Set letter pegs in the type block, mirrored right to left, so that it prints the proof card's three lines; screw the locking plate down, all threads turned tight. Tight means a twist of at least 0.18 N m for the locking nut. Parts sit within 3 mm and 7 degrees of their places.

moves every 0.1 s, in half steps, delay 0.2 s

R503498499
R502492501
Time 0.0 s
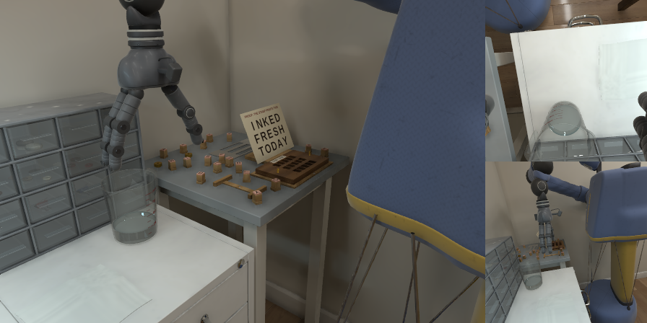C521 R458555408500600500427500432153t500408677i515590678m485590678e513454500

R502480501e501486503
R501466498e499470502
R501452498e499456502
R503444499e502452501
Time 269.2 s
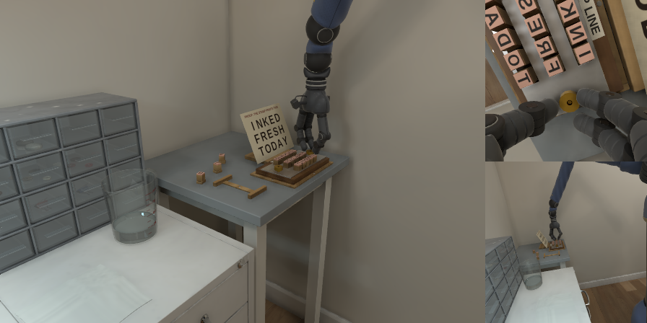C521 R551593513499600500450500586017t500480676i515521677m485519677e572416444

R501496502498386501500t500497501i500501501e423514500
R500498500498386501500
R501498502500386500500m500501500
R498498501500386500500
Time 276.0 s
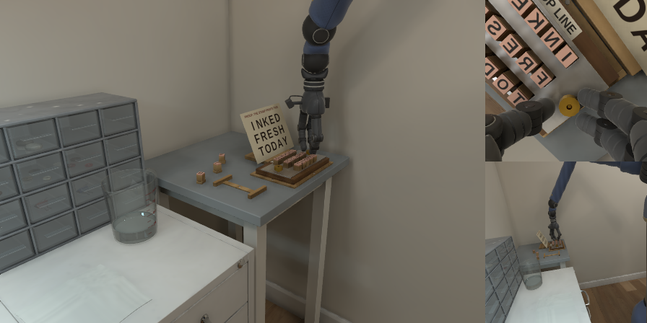C521 R550593513500600500488500599023t500476677i515522678m485522678e579418445

R482478476500432500500
R483488478499418498500
R481492479497412499500
R485492481498412501500
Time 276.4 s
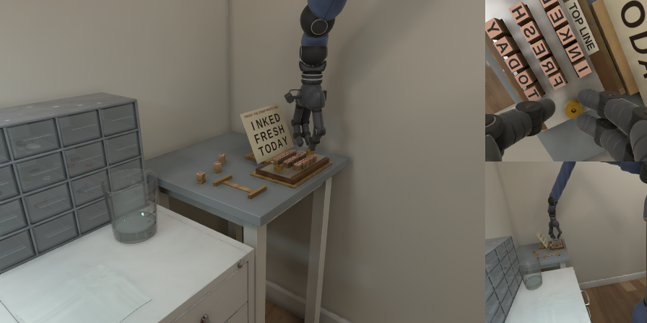C521 R547588509500600500458500591023t500476677i515522678m485522678e577413442

R488494482498412501500e435494495
R488494482500412500500
R486494483500412500500
R487494484500412500500
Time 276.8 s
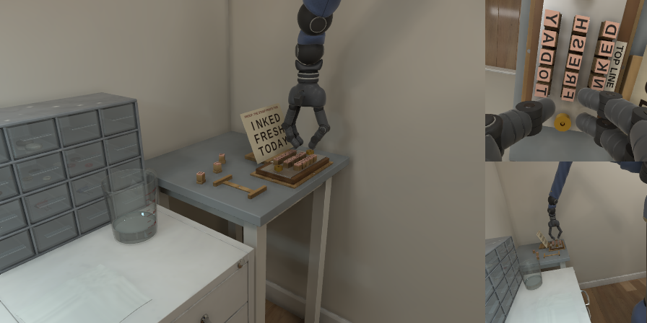C521 R543587505500600500412500547023t500476677i515522678m485522678e565408439

R489496483499412498500
R490496485499414498500
R490496485498412501500
R490496485498412501500e441512494
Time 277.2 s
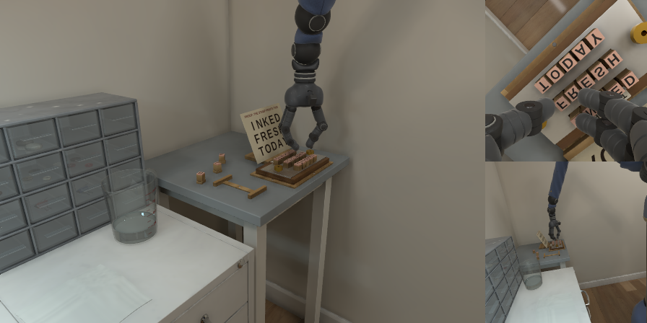C521 R540586502501600500403501475023t500476677i515522678m485522678e549405436

R490496485500412500500e437514491
R490496485500414500500
R490496485500414500500
R491496487498412501500
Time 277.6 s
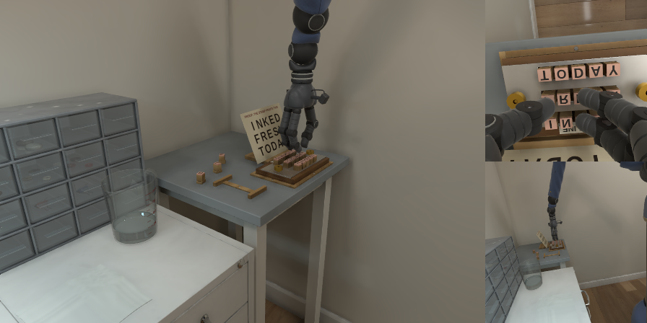C521 R538586499500600500432500426023t500476677i515522678m485522678e540405433

R491498487497412499500
R491498487500412500500
R490498485500412500500
R491496487500414500500
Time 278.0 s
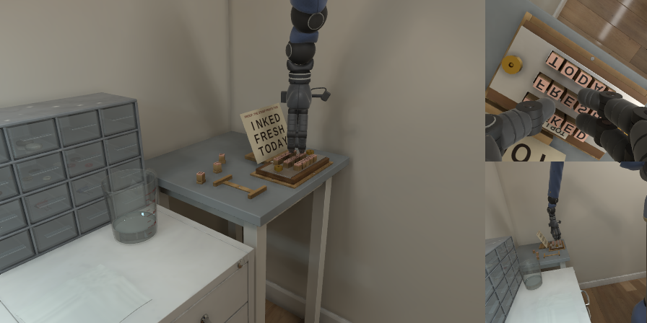C521 R536586496500600500499500400023t500476677i515522678m485522678e527407429

R491496487500412500500e450526493
R491496487498412501500e450526493
R493498486497412499500
R491498487500412500500
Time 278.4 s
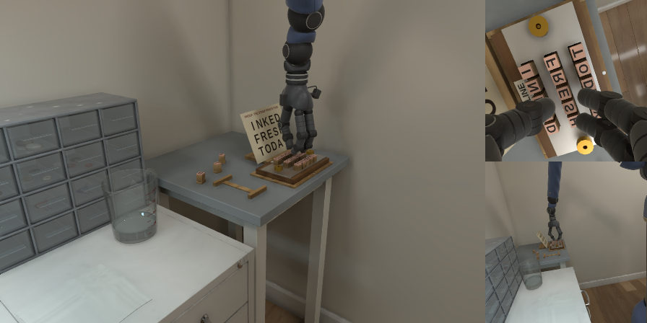C521 R534586493500600501560500420023t500476677i515522678m485522678e516409426

R491498487500412500500
R491496487498412501500
R490498485498412501500
R493498486500412500500
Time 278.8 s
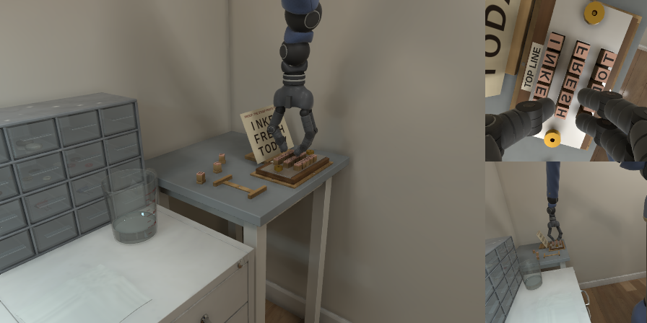C521 R532586491500600501594500466023t500476677i515522678m485522678e509411423

R493498486500412500500
R490498485498412501500e460530490
R490498485497414499500
R490498485499414498500
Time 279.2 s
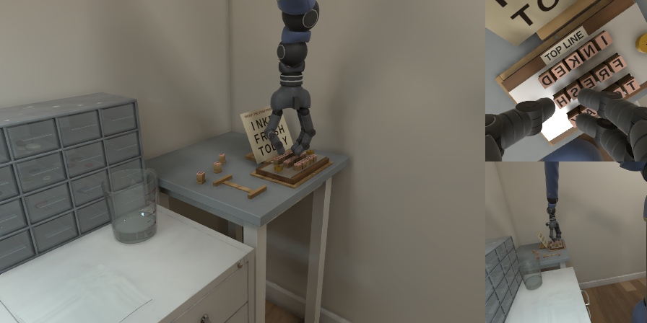C521 R529586488500600500593500538023t500476677i515522678m485522678e498416419

R489498483500412500500
R489498483498412501500
R491498482498414501500
R490500481500412500500
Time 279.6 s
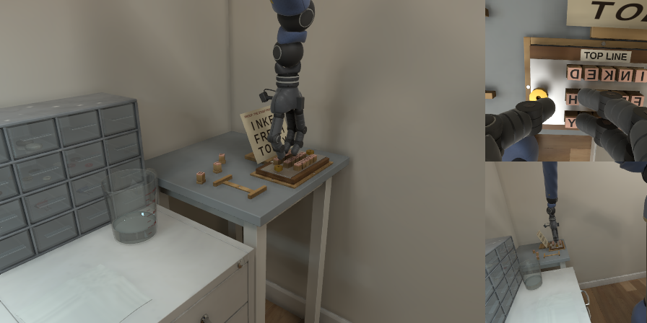C521 R527586485500600500558500582023t500476677i515522678m485522678e492418416

R486502478500412500500e462532487
R485504477499424498500e465532487
R483510475497444499500
R488510482498466501500
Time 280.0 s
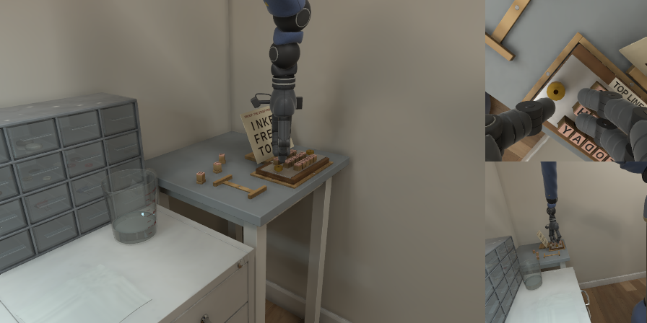C521 R524587481500600500496500600023t500476677i515522678m485522678e484422411

R496504491
hold
hold
R502496499500500500500
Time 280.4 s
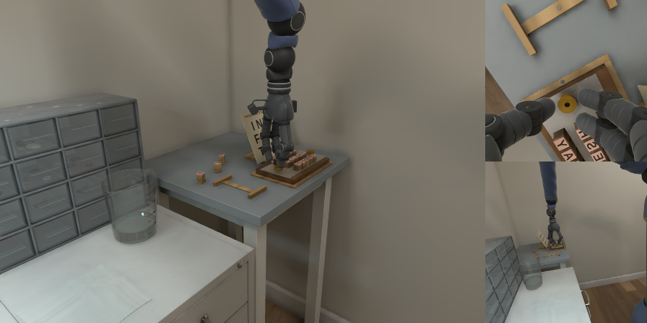C521 R521589478500600500468500595023t500476677i515522678m485522678e480425409

R504502499
R509510499
R509514499
R507516500
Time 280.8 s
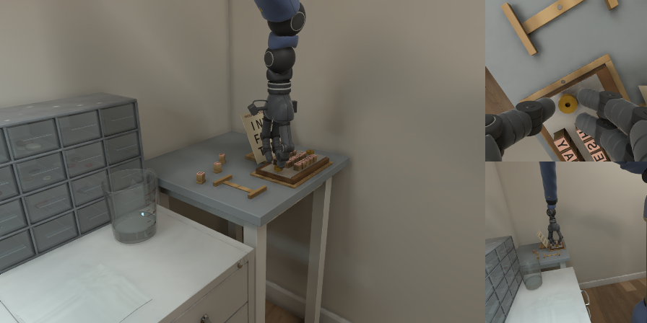C521 R521590478500600500468500595023t500476677i515522678m485522678e480425409

R506514498
R503512498
hold
R502500499
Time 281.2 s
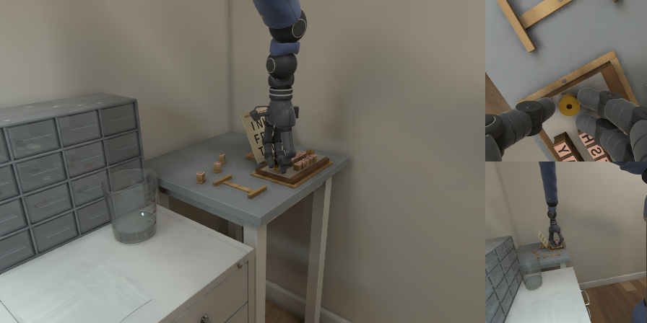C521 R522593478500600499468501595023t500476677i515522678m485522678e481427412

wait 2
Rt500505500i500496500m500496500
R502496499502502499500i500495500m500495500
R502496499502510499500t500505500i500495500m500495500
R503496498501520502500t500501500i500499500m500499500
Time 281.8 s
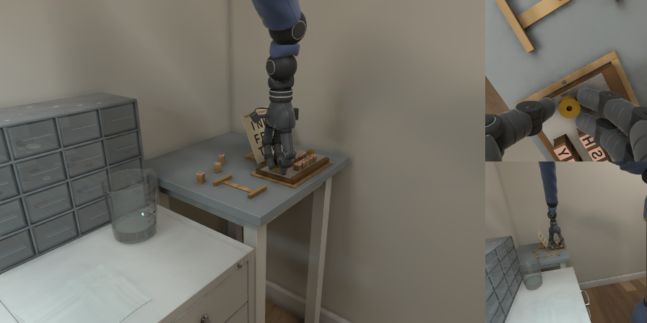C521 R522594478500600500468500595021t500478677i515521678m485521678e481428412

R503498498501542502500t500503499i500498499m500498499
R502498499500564500500t500506497i500496498m500496498e519494514
R500496500500584500500t500508497i500494498m500495498
R500496500501596502500t500509496i500493497m500494497
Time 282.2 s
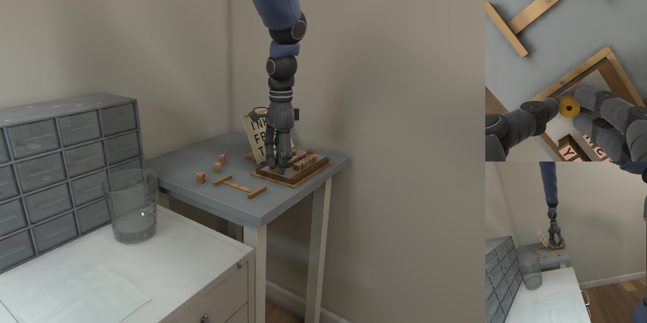C521 R522594478500600500485500599015t500481677i515518678m485518678e483426412

R500496500501602502500t500510496i500493497m500494498
R501496502500602500500e532486520
R501496502502602499500
R501496502502604499500
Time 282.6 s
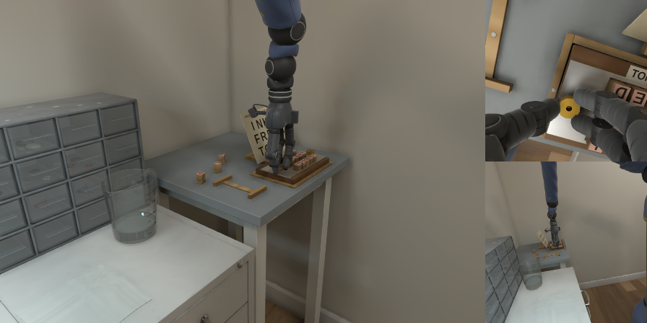C521 R521594478500600500558500581013t500482676i515517678m485517677e491420416

R503496501503604501500
R504496502503602501500
R504496502501602502500e539492522
R504496502500602500500
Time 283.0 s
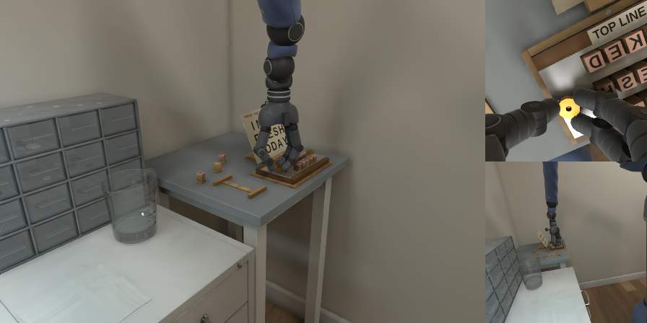C521 R521594478500600500598500518012t500482676i515517677m485516677e499414419

R506496501502602499500
R506496501502602499500
R506496501501604502500
R507496500501602502500e542498523
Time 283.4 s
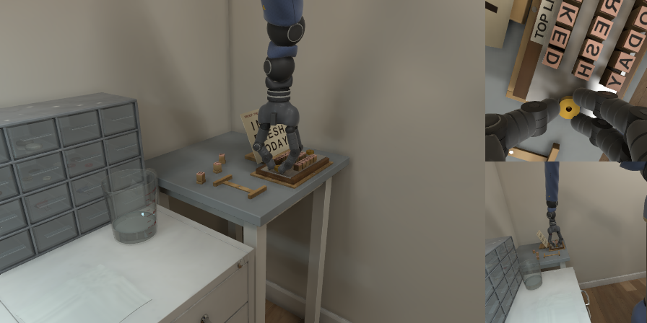C521 R521594479500600500589500454012t500482676i515516677m485516677e506412422

R507496500502602499500
R507496500502602499500
R506496498500602500500
R508496497500604500500
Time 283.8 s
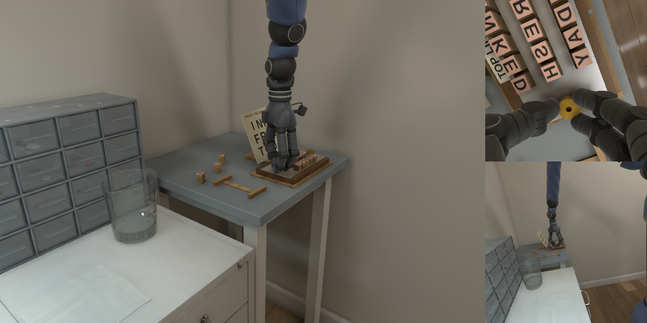C521 R521594479500600500532500405012t500482676i515516677m485516677e515408425

R508496497500604500500
R508496497502602499500e540504521
R507496496502602499500e539506520
R504496495502604499500e542508520
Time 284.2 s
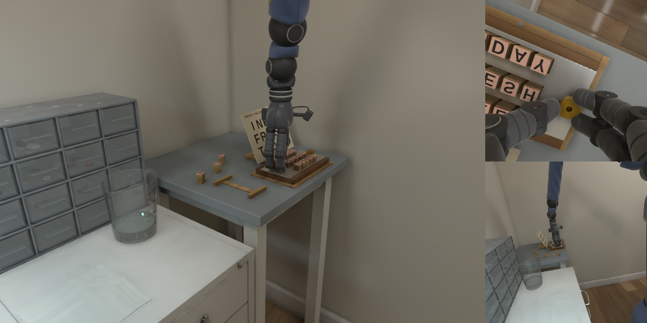C521 R522594479500600499457499410012t500482676i515516677m485517678e527406429

R504498495501602502500t500508497i500495499m500492497
R504498495501602502500
R504496495500602500500
R502496496500602500500e539514520
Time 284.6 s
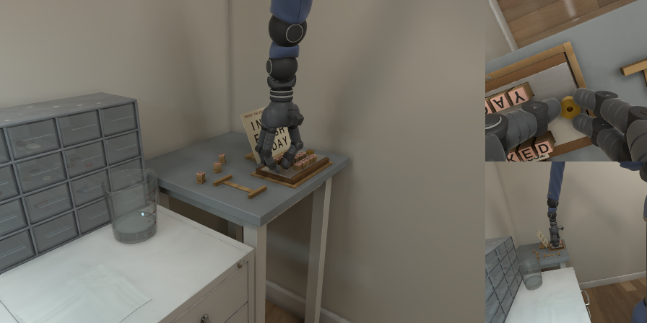C521 R522594479500600500407500464012t500483676i515517677m485518678e537405432

R501498497502602499500
R499498496502602499500
R501498497501602502500
R501498497501602502500
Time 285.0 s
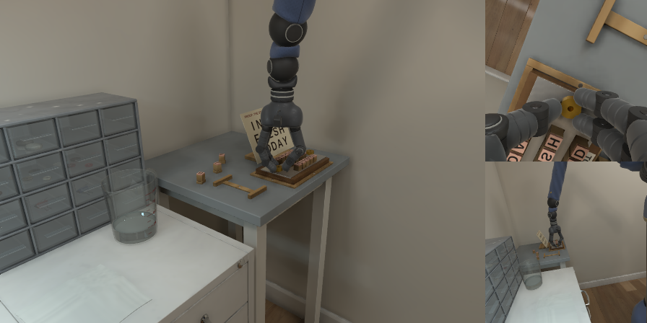C521 R522594478500600500412500547012t500484676i515518678m485518678e550406436

R502498499502590499500
R502498499502552499500i500493498
hold
R503498501500502500500
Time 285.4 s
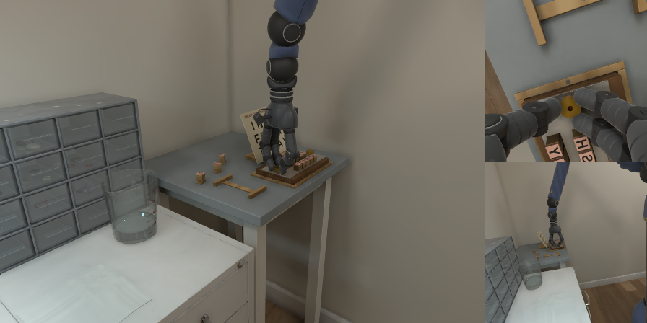C521 R522594478500600500461500592012t500484676i515518678m485518678e560408439

hold
hold
R502498499500500500500
hold
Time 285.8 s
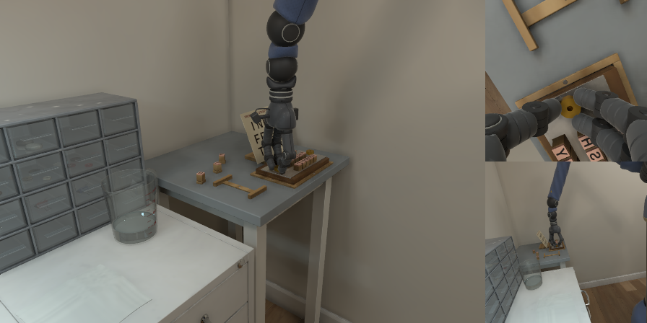C521 R522594478500600500464500593012t500483676i515517678m485517678e560408439

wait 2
Rt500505498i500495498m500494498
R503498501502498499500t500502499i500498499m500498499
Rt500499500i500501500m500501500
R504496499500494500500t500498500i500502500m500502500
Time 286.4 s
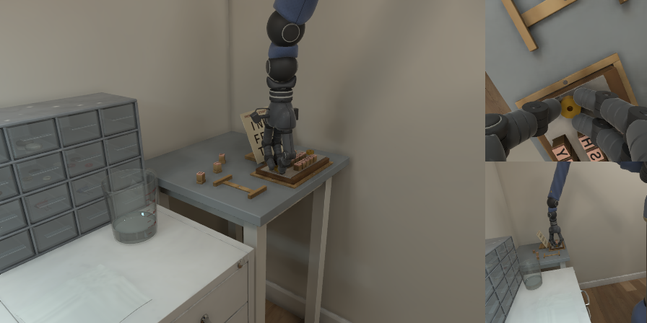C521 R522594478500600500464500593012t500483676i515517678m485517678e560408439

R504490499500482500500t500497500i500503500m500503500
R503484501500464500500t500498500
R502484499500434500500m500501500
R503486501500410500500t500499500
